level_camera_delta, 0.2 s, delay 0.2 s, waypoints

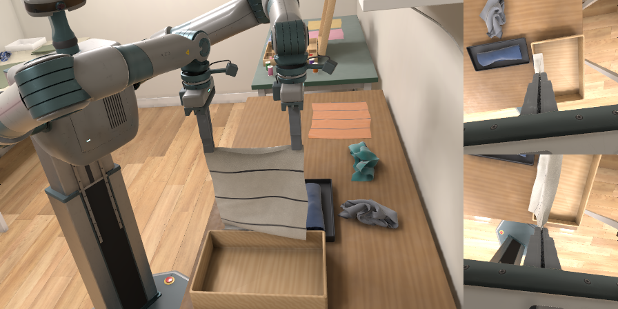R -127 524 959, 0 100 0, -16 0 -99, 3. L 90 523 922, 0 100 0, -17 0 -99, 2. Base. Camera 895, -7 50 86, 99 13 0

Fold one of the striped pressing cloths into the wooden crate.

R495520470500501501498 L495520470499501501498 B500500500
